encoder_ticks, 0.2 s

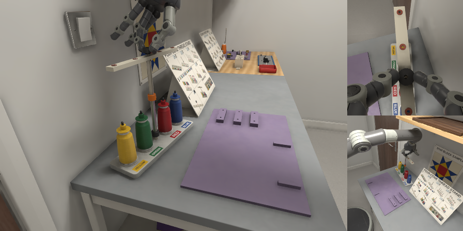R joints 31 55 41 48 -30 94 -17, 794 -48 327, 15 50 -86, 96 -30 0, 22, tips 0 -22 178, 30 117 163, 0 23 179, -30 124 158. Torso joints 792. Base. Camera 511 503 404, 33 -83 -44, -94 -35 -4
2405,2670,2519,2595,1702,3120,1853,22,0,-22,178,30,117,163,0,23,179,-30,124,158,792,0,0,2048

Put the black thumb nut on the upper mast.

2453,2599,2532,2743,1775,2936,2062,7,0,-17,177,30,119,161,0,19,178,-30,126,156,792,0,0,2048
